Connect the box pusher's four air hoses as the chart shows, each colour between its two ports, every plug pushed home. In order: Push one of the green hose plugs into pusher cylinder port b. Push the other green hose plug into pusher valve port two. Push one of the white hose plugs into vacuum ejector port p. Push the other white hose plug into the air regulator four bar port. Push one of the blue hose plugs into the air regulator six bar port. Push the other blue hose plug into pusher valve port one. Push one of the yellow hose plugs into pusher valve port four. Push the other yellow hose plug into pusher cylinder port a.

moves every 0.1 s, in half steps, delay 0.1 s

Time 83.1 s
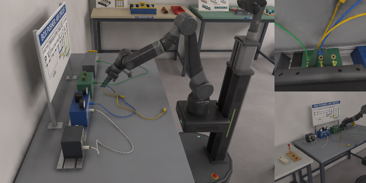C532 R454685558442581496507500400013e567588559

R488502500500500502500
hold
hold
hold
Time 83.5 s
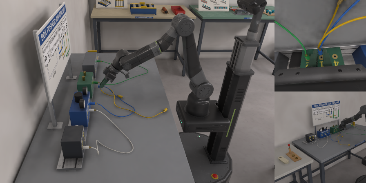C532 R451686558441581496507500400013e564590559

hold
hold
R504498499
hold
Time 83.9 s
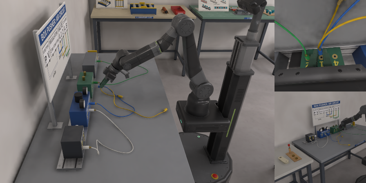C532 R451686558441581496507500400013e564590559

hold
hold
R492496499
R482494498
R480496497
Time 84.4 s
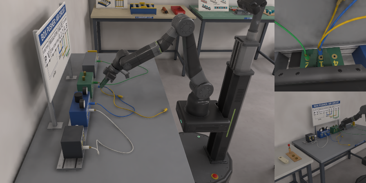C532 R450686558441581496507500400013e563590558

R482498498
R482498500
R484498500
R486498500
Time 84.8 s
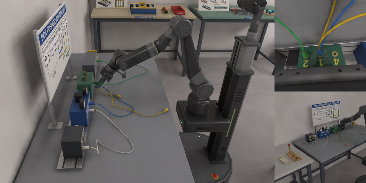C532 R446686557441581496507500400013e560591558

R482498498
R478498497
R478498497
R480498497
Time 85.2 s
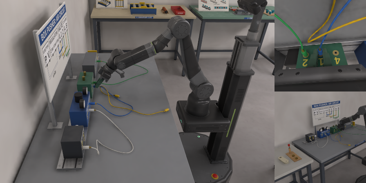C532 R444686557443582497506500400012e558593558

hold
hold
R496498498
R504498499
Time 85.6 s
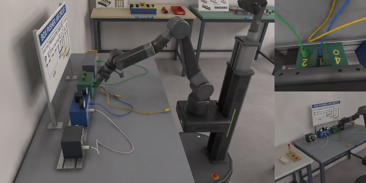C532 R443686557443582497506500400012e557593558

hold
R504498499
hold
hold
R504498499498498500517
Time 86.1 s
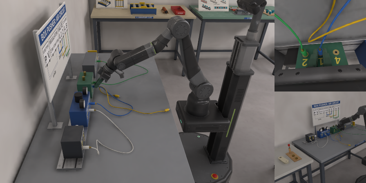C532 R443686557441581497506500400012e558592558

hold
R504498499500500500500
hold
R502498500
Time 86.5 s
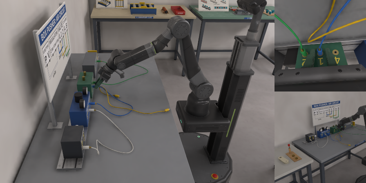C532 R444686557441581496507500400029e558592558

hold
R506492501
R514480500
R529466498500494498500
R543452493501488496500
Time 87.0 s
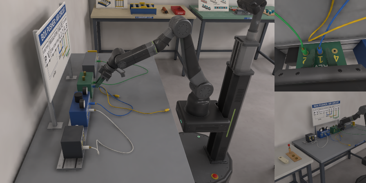C532 R446683557442581496507500400029e560591558

R554444489501480494500
R557448483501470492500
R555456481501464492500
R551466478501462492500
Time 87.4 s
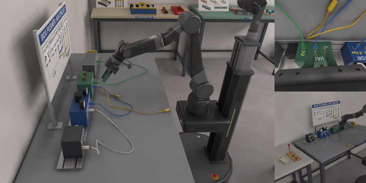C532 R457672554447584486525500403029e572586560

R547472478503462494500
R543478477503462494500
R541482479503462494500
R539484479502462496500
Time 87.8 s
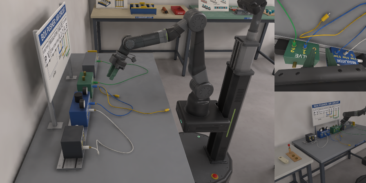C532 R467666549456586474552500414029e579584562

R537484479502462496500
R537486479502462496500
R537490481502462496500
R537490481502462498500
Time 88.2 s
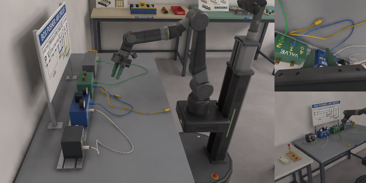C532 R475663544467588465574500433029e582583563

R537490481500462498500
R537492481500462498500
R535494480502462498500
R535494480502462500500
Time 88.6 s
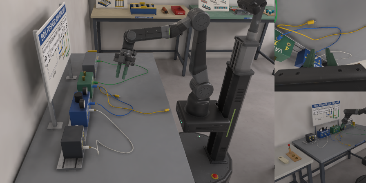C532 R482662540480588458590500457029e584583563

R535496482500462500500
R535496482500462498500
R533496482500462498500
R533496482500462500500
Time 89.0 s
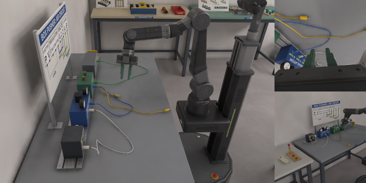C532 R490661535493589455599500485029e584583563

R535498482500462500500
R535500482500462500500
R535500482500462500500
R534500484500464500500
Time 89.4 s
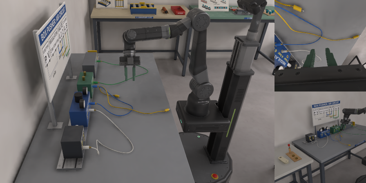C532 R497661531506589455599500514029e583583562

R532500484498462500500
R532500484498462498500
R532500484498462498500
R532502484498462500500
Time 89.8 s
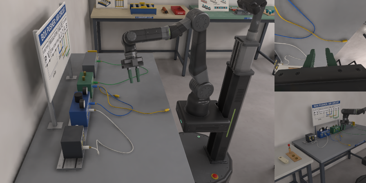C532 R504661528520588458591500542029e582583561

R532504484498462500500
R534504484498462498500
R534504486498464498500
R532504486498464498500
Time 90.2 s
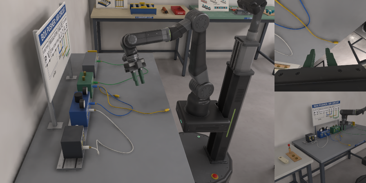C532 R511662524532588464575500566029e581584559

R532504486498462498500
R532506486498462498500
R532506488498462498500
R532508488499462496500
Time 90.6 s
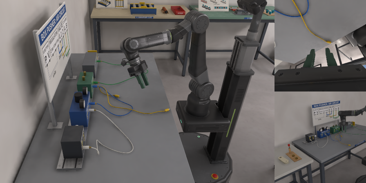C532 R518663521542587473553500585029e580584556

R532508488499462496500
R532510486499464496500
R534510488499464494500
R534512488499462494500
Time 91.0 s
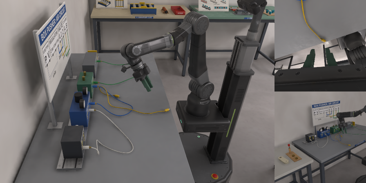C532 R524665518551585486527500596029e579585553

R534514488499462494500
R534516488499464494500
R534516490499464494500
R534518490501462492500
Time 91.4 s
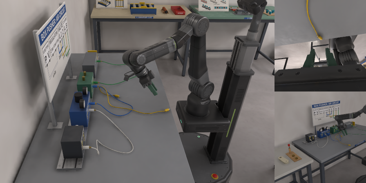C532 R532669515557582501498500600029e578586549

R534524490501464492500
R533528492501466492500
R531528494501472492500
R529530496503478494500
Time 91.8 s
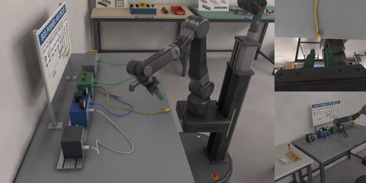C532 R539674513559579517472500596029e577587543

R524530499502484496500
R518526502500490498500
R510516503
hold
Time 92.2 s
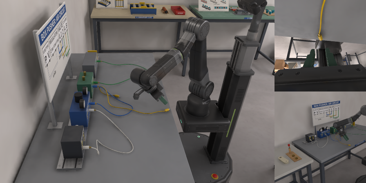C532 R543681512559577525462500592029e577588539

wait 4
R500500502
hold
R500500502
hold
hold
R503504504500498500500
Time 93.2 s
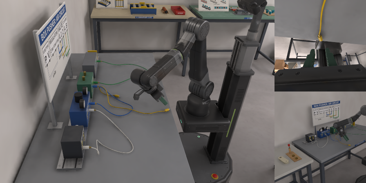C532 R543681512559577524462500592029e577588539

R507512505500494500500
R511524507500492500500
R515534508500490500500
R515538508500488500500
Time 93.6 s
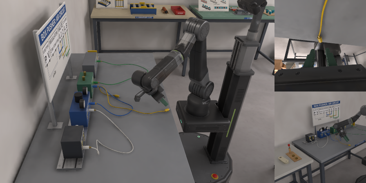C532 R544684513558577527459500591029e577589538

R513540508500488500500
R509536507500492500500
R505530505
R504520502
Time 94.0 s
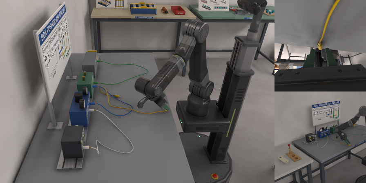C532 R547693515556576531451500587029e575590535

R502512502
R502506502
hold
hold
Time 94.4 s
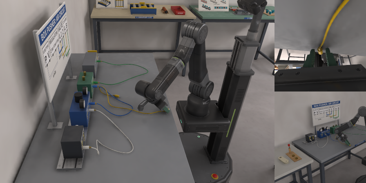C532 R547696515556576531451500587029e574591534

R500498500500498500471
hold
hold
hold
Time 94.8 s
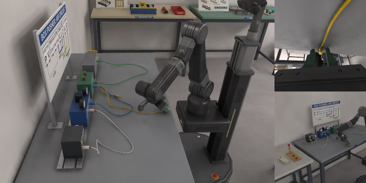C532 R547696515556576532451500587021e574591534

hold
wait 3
R500484502500502500500
R499468504500504502500
R495450505498510504500
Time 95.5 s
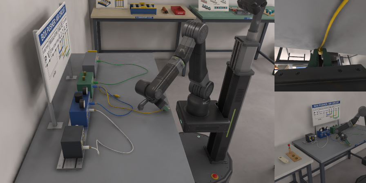C532 R547694515556577531451500587013e575591534

R489438507498518504500
R481438508497526506500
R477448507497534508500
R477458509497536506500
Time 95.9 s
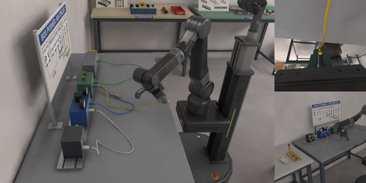C532 R544681516557580521466500594013e579587542

R477468509497536506500
R475474509499538506500
R475478509499538506500
R477482509499536506500
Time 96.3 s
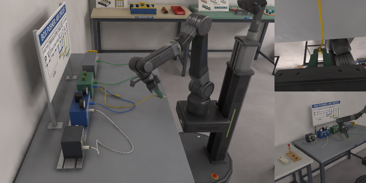C532 R538675517557582503494500600013e581585548

R477484507501536506500
R475486509501538504500
R475488509499538504500
R475488509499536504500
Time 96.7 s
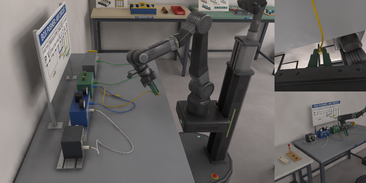C532 R532672519552584488523500597013e582584553

R475490509501536504500
R475492509501538504500
R475492509502538502500
R474494511502538502500
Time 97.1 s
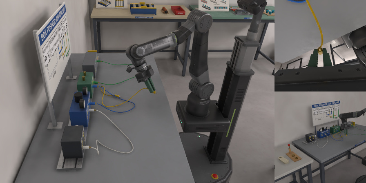C532 R527670521545586474550500587013e584583556

R473494509502538502500
R473494509500538502500
R472496511500538502500
R472498511502538502500
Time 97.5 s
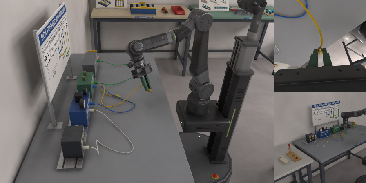C532 R520669523534586463573500569013e585583559

R473498509502536502500
R474498511500536500500
R474498511500538500500
R472500511500538500500
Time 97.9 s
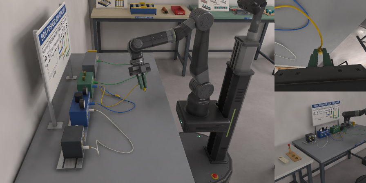C532 R514668525523587456589500546013e587582561

R470500510500538502500
R470500512500538502500
R472500513500538500500
R472502513500538500500
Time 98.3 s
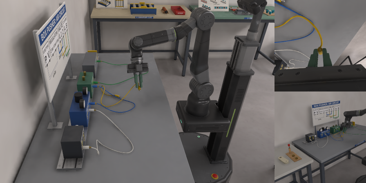C532 R508669528509587451598500518013e589582562

R470502512500538500500
R470502512500538500500
R470504512500538500500
R470504512498536502500
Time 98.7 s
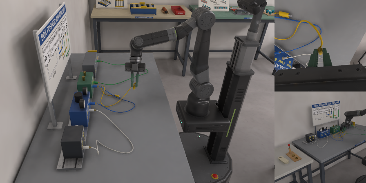C532 R501669530495587451599500489013e590582563

R470504512498536502500
R470506514498538502500
R470506514498538502500
R470506514498538502500
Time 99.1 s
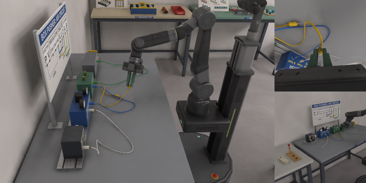C532 R494671533480586453592500461013e591582563

R468508514498538502500
R468508514498538502500
R466508514498538502500
R466510514498538504500
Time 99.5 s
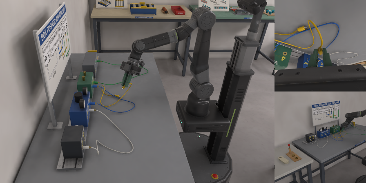C532 R487672536467585459577500436013e590582563

R466512516498538504500
R466512516498538504500
R464512516497536506500
R462514515497536506500
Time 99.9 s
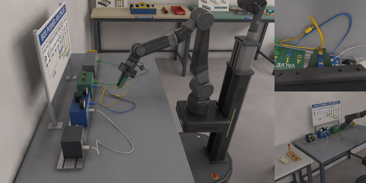C532 R479675540454583469556500417013e588582562

R460516517497538506500
R457518519499538508500
R453520518499538508500
R448522515497536508500
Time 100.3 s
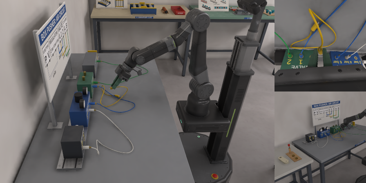C532 R469679544443580482530500405013e582583560

R444524513497532508500
R444522509499524508500
R447518505499516506500
R459514505499510504500
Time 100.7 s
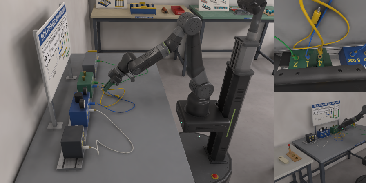C532 R457684546437577494510500400013e571587556

R473508503
R488502502
R498500502
hold
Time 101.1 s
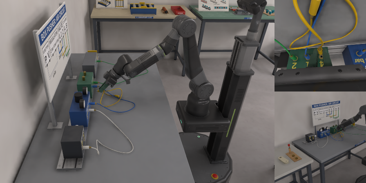C532 R451686546436577496507500400013e565590555

hold
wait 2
R504496501
hold
hold
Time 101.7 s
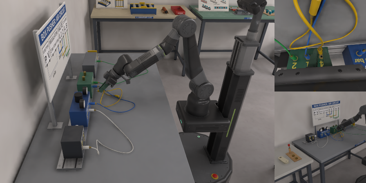C532 R452686546436577496507500400013e565590555

hold
R492498499
R482496498
R480496497
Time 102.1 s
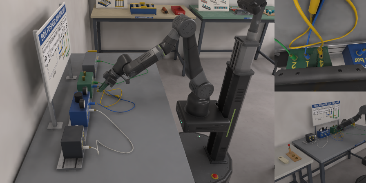C532 R450686546436577496507500400013e565590555

R480496497
R482498498
R484498500
R484496500
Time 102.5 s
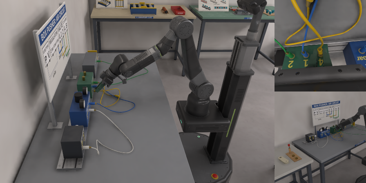C532 R446686545436577496506500400013e561592554

R482498498
R478498499
R476498499
hold
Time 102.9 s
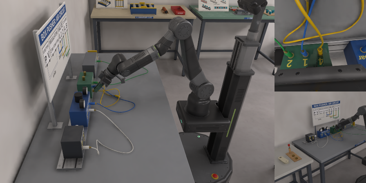C532 R444686545437578496507500400013e559592553

hold
R496498499
R504498501
R506498501
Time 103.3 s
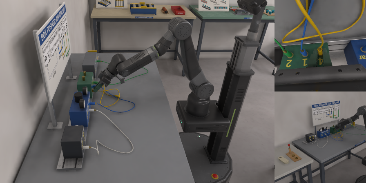C532 R444686545437577496506500400013e559593553

hold
hold
R504498501500500500516
hold
hold
